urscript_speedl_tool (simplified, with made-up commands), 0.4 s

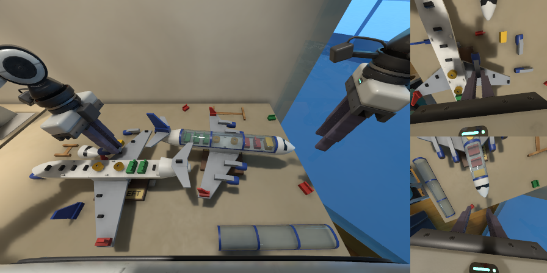R 312 276 234, 0 100 0, 49 0 87, 45. L -291 356 264, 18 98 1, -1 0 100, 13. Base. Head 0 49. Camera 476, 0 75 66, 100 0 0

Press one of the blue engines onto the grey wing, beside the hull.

right: speedl(in_tool([0.000, 0.000, 0.000, 0.00, 0.00, 0.00]), a=5)
right: rq_move(164)
left: speedl(in_tool([0.002, 0.000, 0.015, 0.00, 0.00, 0.02]), a=5)
left: rq_move(255)
set_base([0.000, 0.000, 0.000])
set_head([0.00, 0.00])
